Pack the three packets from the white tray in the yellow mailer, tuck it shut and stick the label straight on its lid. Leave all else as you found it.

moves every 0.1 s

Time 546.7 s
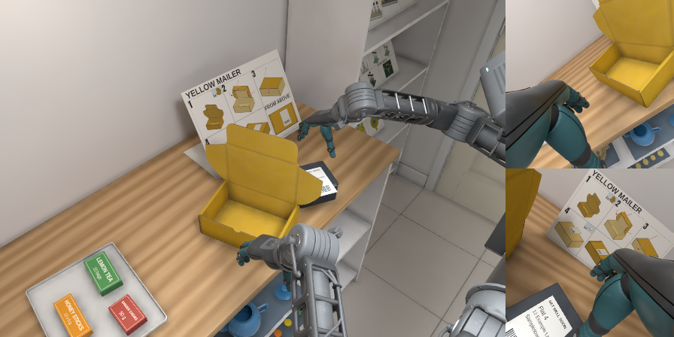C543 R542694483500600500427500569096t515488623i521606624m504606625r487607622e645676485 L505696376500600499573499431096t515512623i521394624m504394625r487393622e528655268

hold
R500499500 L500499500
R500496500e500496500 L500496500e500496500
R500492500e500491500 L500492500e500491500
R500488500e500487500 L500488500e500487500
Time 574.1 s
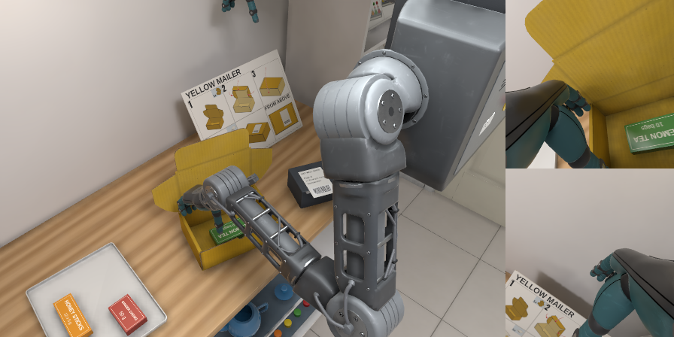C543 R487615534499600500427500569096t515488623i521606624m504606625r487607622e590597536 L466701418500600500572500431088t515505624i521402625m504402626r487401622e543661333

L465504476500481501500
L465504476500481500500
L465505475500480500500e490503504
L465504475500480501500e487503503
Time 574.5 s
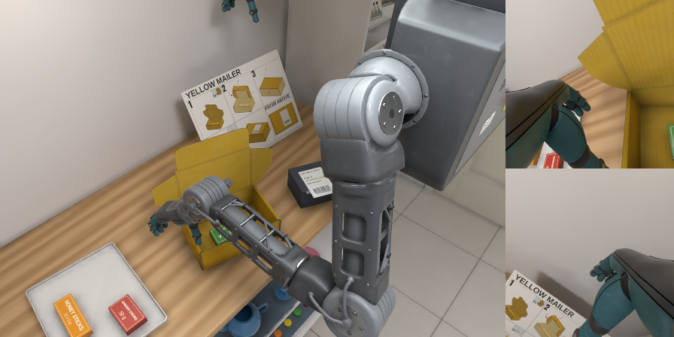C543 R487615534499600500427500569096t515488623i521606624m504606625r487607622e590597536 L449703406499600500591501458088t515505624i521402625m504402626r487401622e541663337

L465504474499481501500
L466504476500481500500
L465504475500481500500
L465504474500481501500e484504512
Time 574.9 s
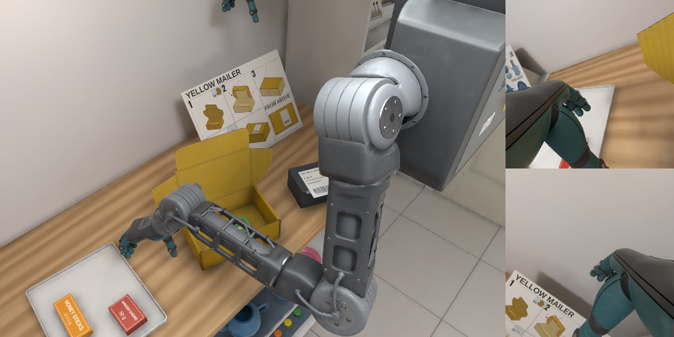C543 R487615534499600500427500569096t515488623i521606624m504606625r487607622e590598536 L436705397499600500598501482088t515505624i521402625m504402626r487401622e537665343

L466504475500480501500e481503510
L465503475499480500500
L465503475500481500500
L465504475500481500500
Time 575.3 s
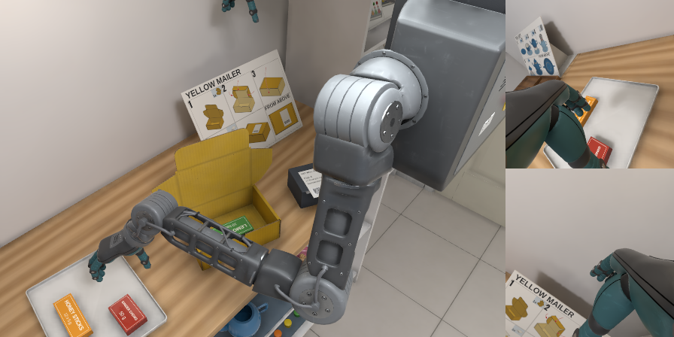C543 R487615534499600500427500569096t515488623i521606624m504606625r487607622e590598536 L421706386499600500599501511088t515505624i521402625m504402626r487401622e528667348

L466504474500481500500
L465503475500481500500
L465503474499481500500
L465503474499480500500
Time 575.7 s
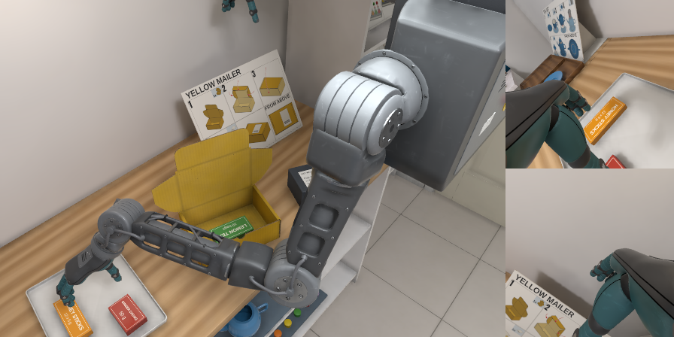C543 R487615534499600500427500569096t515488623i521606624m504606625r487607622e590598536 L406708374500600500592500539088t515505624i521402625m504402626r487401622e516667356

L466503475500480500500
L468503477500482500500
L472502479499485500500
L483501487499491500500
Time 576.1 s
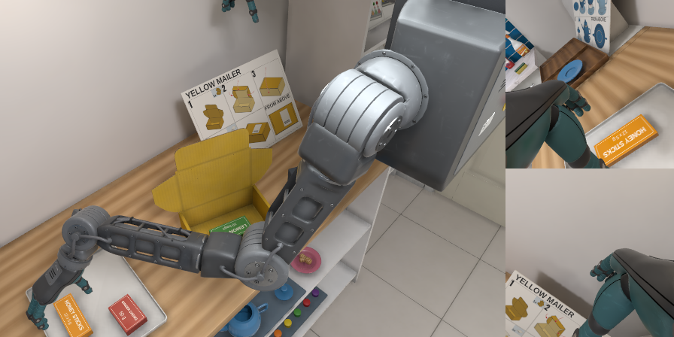C543 R487615534499600500427500569096t515488623i521606624m504606625r487607622e590598536 L392709364500600500579500562088t515505624i521402625m504402626r487401622e502663362

L494500495
L500501499500499500500
hold
L499501502t500495500i500505500m500504500r500505500
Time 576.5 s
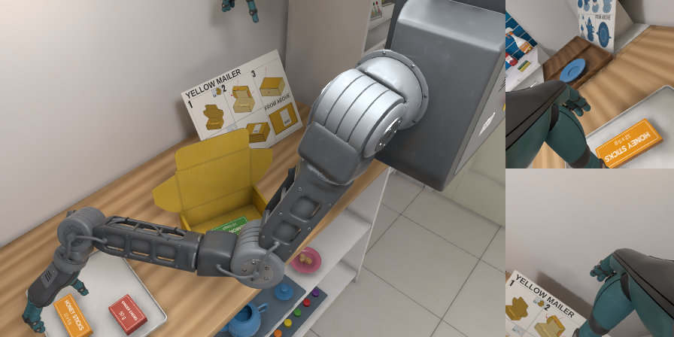C543 R487615534499600500427500569096t515488623i521606624m504606625r487607622e590598536 L391709363500600500576500565088t515505625i521402625m504402626r487401622e500662363

L496511507
L492523512i500505500m500504500r500505500
L490530513t500496500i500505500m500505500r500505500
L492531511t500496500i500505500r500505500
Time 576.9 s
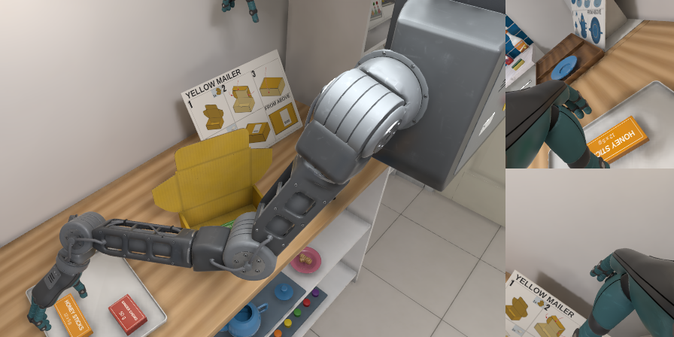C543 R487615534500600500427500569096t515488623i521606624m504606625r487607622e590598536 L387719367501600500576500565074t515498625i521410625m504408626r488409622e497661366

L495529507t500496500i500505500m500505500r500505500
L497527504t500496500i500505500m500505500r500505500
L499522501t500496500i500505500m500505500r500505500
L500518500t500496500i500505500m500505500r500505500
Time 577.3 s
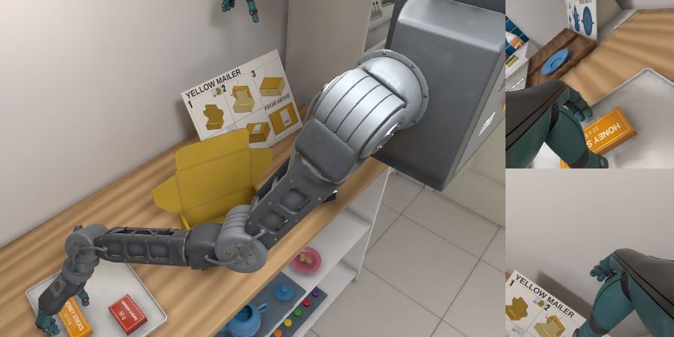C543 R487615534499600500427500569096t515488623i521606624m504606625r487607622e590598536 L386730368500600500576500565063t515493625i521416625m504414626r488415622e493659369

L500510500t500496500i500505500m500505500r500505500
Lt500496500i500505500m500505500r500505500
L500500500t500496500i500505500m500505500r500505500
Lt500496500i500505500m500505500r500505500
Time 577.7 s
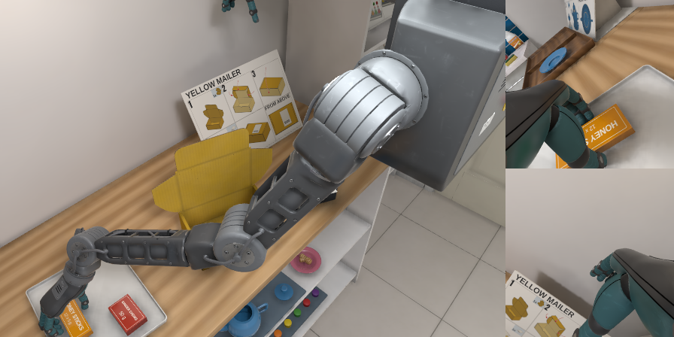C543 R487615534499600500427500569096t515488623i521606624m504606625r487607622e590598536 L386731368500600500576500565053t515489625i521422625m504420626r488421622e492658369

Lt500496500i500505500m500506500r500505500
Lt500496500i500505500m500506500r500505500
Lt500496500i500505500m500506500r500505500
Lt500495500i500505500m500506500r500505500
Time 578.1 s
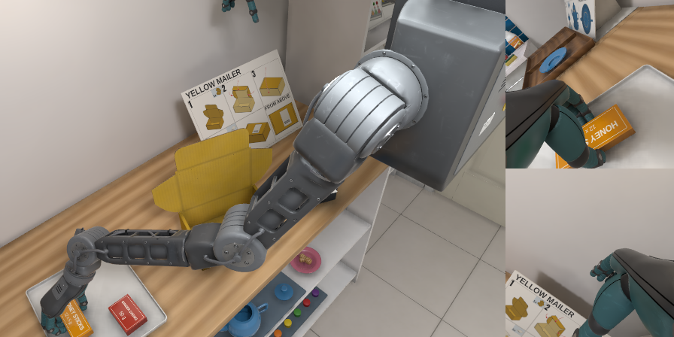C543 R487615534499600500427500569096t515488623i521606624m504606625r487607622e590598536 L386731368500600500576500565043t515485625i521427626m504427626r488427622e492658370

Lt500499500i500501500m500501500r500506500
Lt500494499i500502499m500501499
Lt501488499i500505499m500502499r500501500
Lt501484498i500506499m500503499r500502499
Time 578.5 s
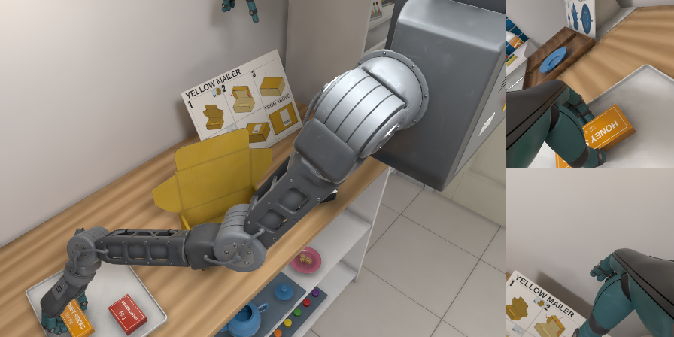C543 R487615534500600500427500569096t515488623i521606624m504606625r487607622e590598536 L386731368500600500576500564041t516485625i521428625m504428625r487429622e492658370

hold
Lt500485498i500509499m500505499
L500498500
L500489500
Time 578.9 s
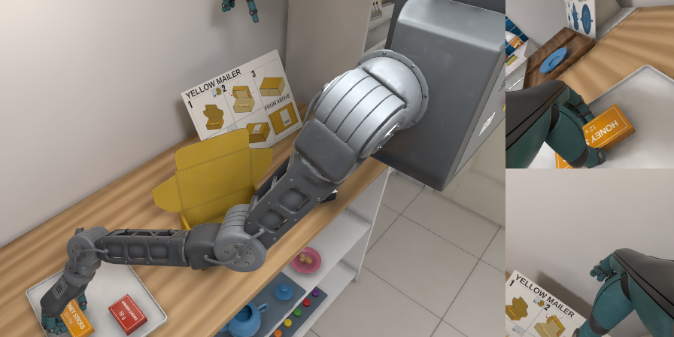C543 R487615534500600500427500569096t515488623i521606624m504606625r487607622e590598536 L386731368500600500576500565040t516484625i521429626m504429626r487430622e493659369

L500478500i500508498r500502500
L500465500e506503492
L502459501500501500500
L509465506499507499500
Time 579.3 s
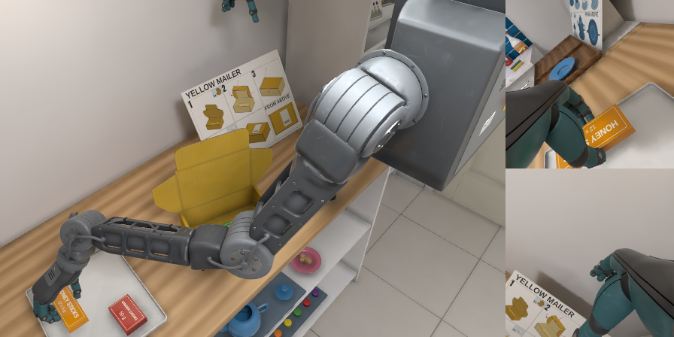C543 R487615534499600500427500569096t515488623i521606624m504606625r487607622e590597536 L387716369500600500578500563040t516484625i521429626m504429626r487429622e496660367

L517477513499514497500
L522486517500518496500t499485497r501503499
L524491518500519496500
L526493518500519496500
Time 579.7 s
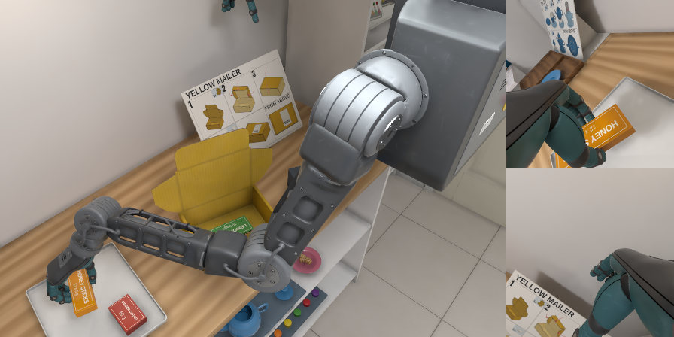C543 R487615534500600500427500569096t515488623i521606624m504606625r487607622e590597536 L397710376505600498591496541040t515484624i521429625m504429626r488430622e504664362

L528493518501519497500
L528491518502519497500
L529491519501519497500
L530491520501519498500
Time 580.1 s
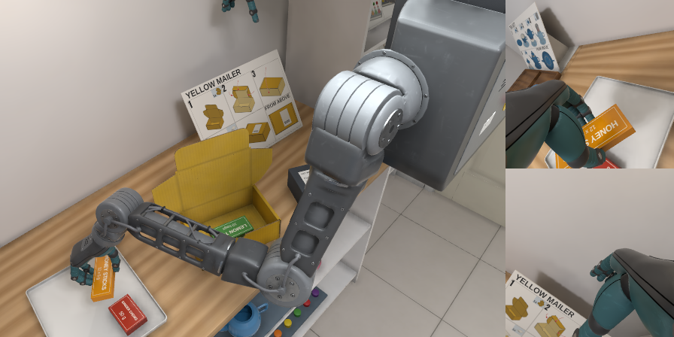C543 R487615534499600500427500569096t515488623i521606624m504606625r487607622e590597536 L410707385508600497599492513040t515484624i521429625m504429626r488430622e513666356

L532491520502518498500
L534490520503518498500
L534490520503519498500
L535491521502519499500
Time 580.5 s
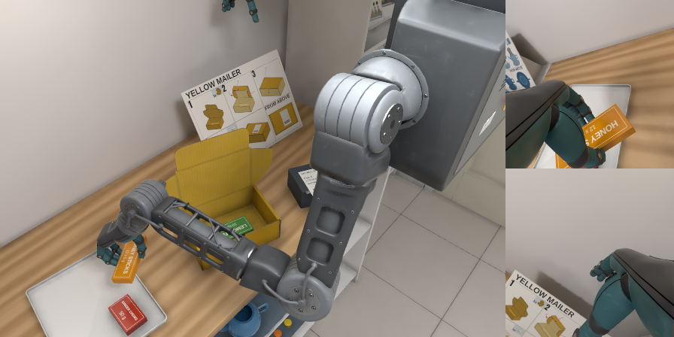C543 R487615534500600500427500569096t515488623i521606624m504606625r487607622e590597536 L423703392510600498599490489040t515484624i521429625m504429626r488430622e522666350

L536491521502519499500
L538492522503519499500
L538492522503519500500e516495481
L539493523503519500500
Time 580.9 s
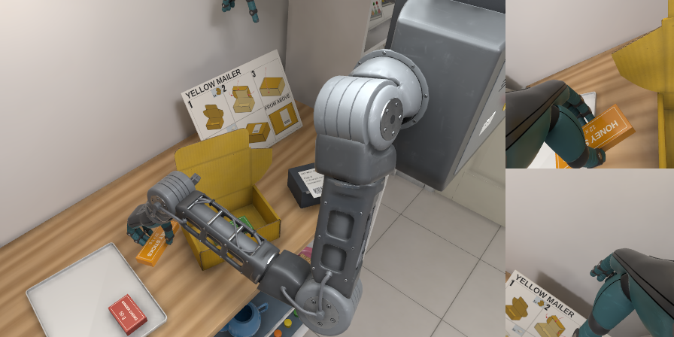C543 R487615534500600500427500569096t515488623i521606624m504606625r487607622e590597536 L441699403509600499590491458040t515484624i521429625m504429626r488430622e530665342

L540494523502519501500
L541496524502519501500
L542498525503519502500
L543500526502519502500
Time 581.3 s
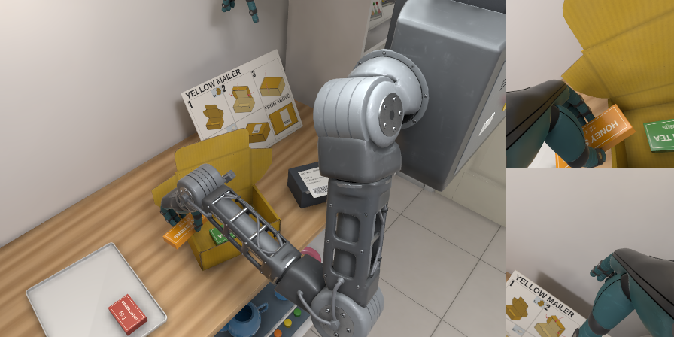C543 R487615534500600500427500569096t515488623i521606624m504606625r487607622e590597536 L459698414506600500575495433040t515484624i521429625m504429626r488430622e536663336

L544502527502519502500
L543503527501518503500
L542505526501517503500
L538506524501516503500
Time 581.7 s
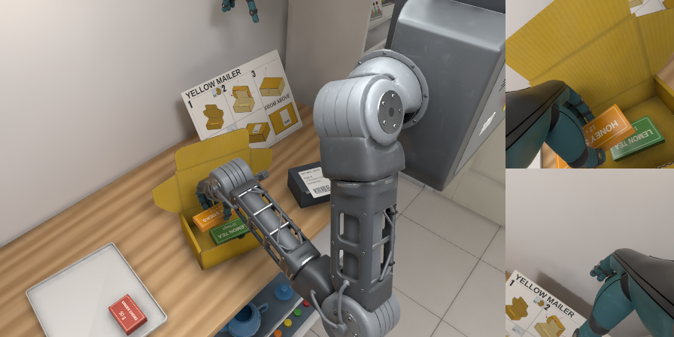C543 R487615534500600500427500569096t515488623i521606624m504606625r487607622e590597536 L477700425502600500555499416040t515484624i521429625m504429626r488430622e541660332

L531506520500513503500
L517503512500508501500
L506501504
Lt498485498r500502499
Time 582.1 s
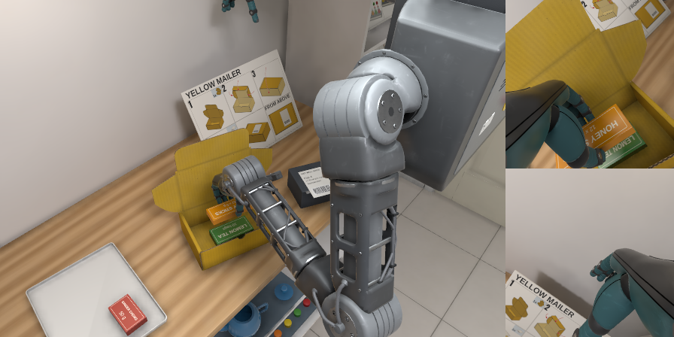C543 R487615534499600500427500569096t515488623i521606624m504606625r487607622e590597536 L484701429500600500546500411040t515484624i521429625m504429626r488430622e541660332

hold
L499502502
L496512507
L494525513
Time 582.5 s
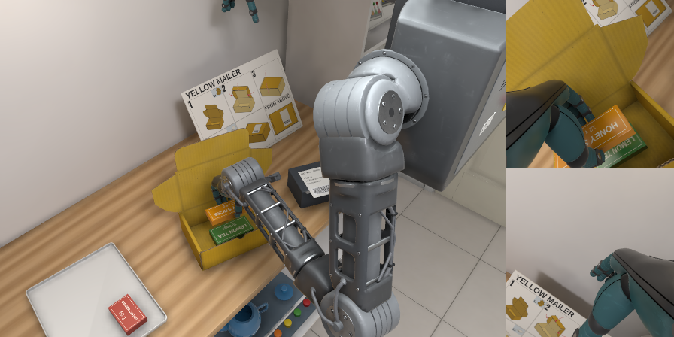C543 R487615534500600500427500569096t515488623i521606624m504606625r487607622e590597536 L483703431500600500546500411040t514485624i521429625m504429626r488429621e540661333

L495535511
L497539507e504505510
L499537502
L500532501t501485498m501504499r500501500
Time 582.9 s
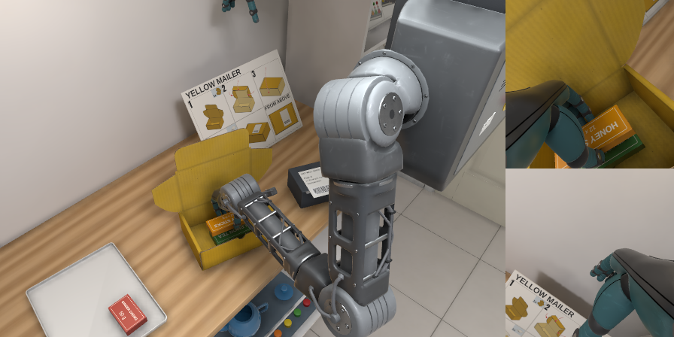C543 R487615534500600500427500569096t515488623i521606624m504606625r487607622e590598536 L481721434500600500546499411040t514485624i521429625m504429626r488429621e541663338

L499524500
L500517500
L500509500
hold
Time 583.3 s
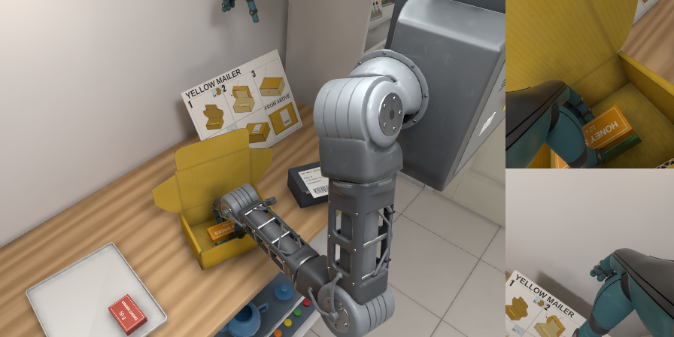C543 R487615534500600500427500569096t515488623i521606624m504606625r487607622e590597536 L481727434500600500546500411040t514484624i521429625m505429626r488429622e540663338

L500500500
hold
Lt501489499i500505499m500503499
L500499500t500496500i500502500m500501500r500501500
L500497500t500501500i500499500m500499500r500499500
L500490500t500503500i500497500m500497500r500496500
L500482500t500505500i500495500m500495500r500494500
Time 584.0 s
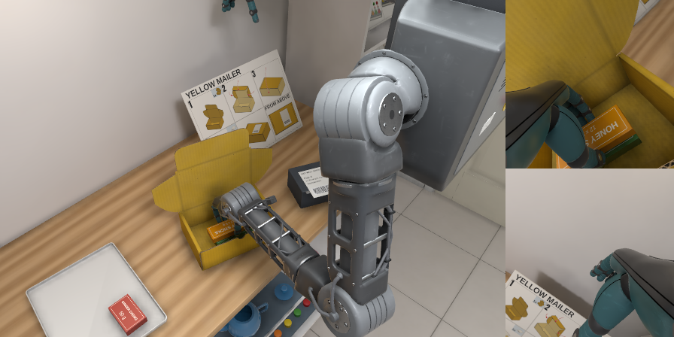C543 R487615534500600500427500569096t515488623i521606624m504606625r487607622e590598536 L481726434500600500546500411043t514486625i521428626m505428626r488428622e540663338

L500472499t500515499i500482499m500482499r500482500
L500463498t500519500i500476500m500479500r500477500
L502455495t501513500m500481500
L504453490500499500500r500491499
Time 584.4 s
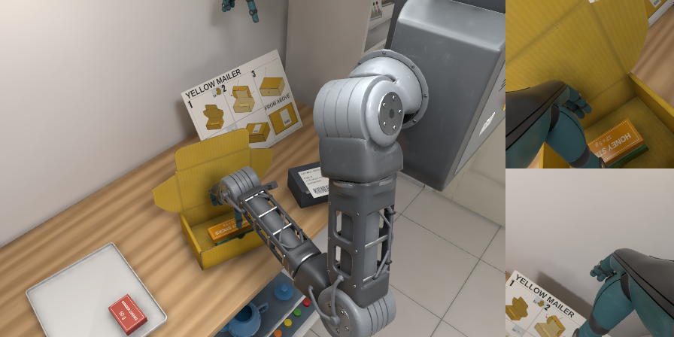C543 R487615534499600500427500569096t515488623i521606624m504606625r487607622e590598536 L481712433500600500546500411082t514504625i521406626m504408626r488406622e540662335

L498466482500493500500
L490483477500487500500
L484496476500483500500
L480503476500482501500
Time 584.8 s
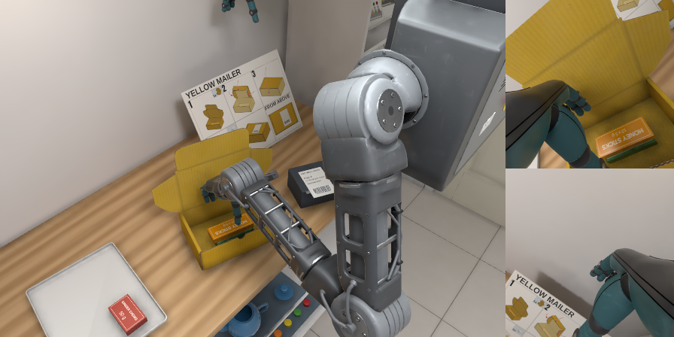C543 R487615534499600500427500569096t515488623i521606624m504606625r487607622e590598536 L478700424500600500560500420088t515505625i521402626m504402626r488401621e546660332

L478505477500481501500e510498500
L478505477500481500500e503498498
L477504477500481500500e498498495
L478504477500481500500e500499498
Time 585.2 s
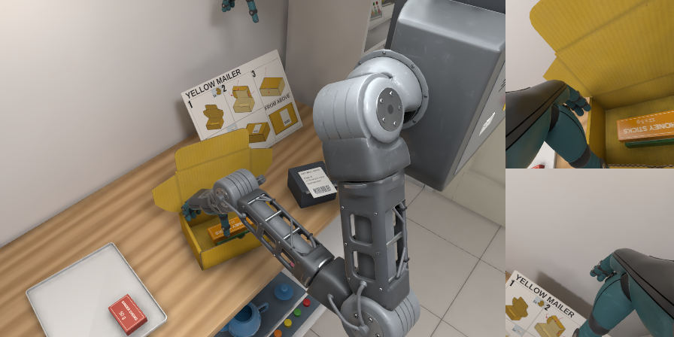C543 R487615534499600500427500569096t515488623i521606624m504606625r487607622e590598536 L469702414500600501580501440088t515505625i521402626m504402626r488401621e548659332

L478504477499481501500e501501502
L479505477499480501500e498501500
L478504477500480500500e498502503
L478503477500481500500e496502503
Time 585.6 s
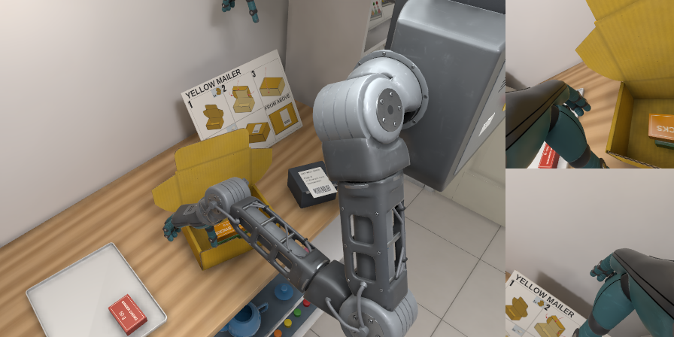C543 R487615534499600500427500569096t515488623i521606624m504606625r487607622e590598536 L459704404499600500594501466088t515505625i521402626m504402626r488401621e548659332

L478503478500481500500e493502502
L478503477500481501500e495504506
L478503477500481501500e496505509
L479504477500481500500e489503504
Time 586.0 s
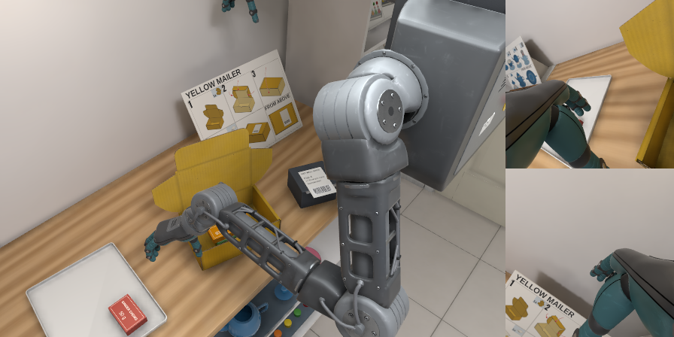C543 R487615534500600500427500569096t515488623i521606624m504606625r487607622e590598536 L450705395499600500600501494088t515505625i521402626m504402626r488401621e545661334

L478503476500481500500e488504505
L478503476499481500500e491507511
L480503478500481500500e492508516
L479503477500481500500e488506511
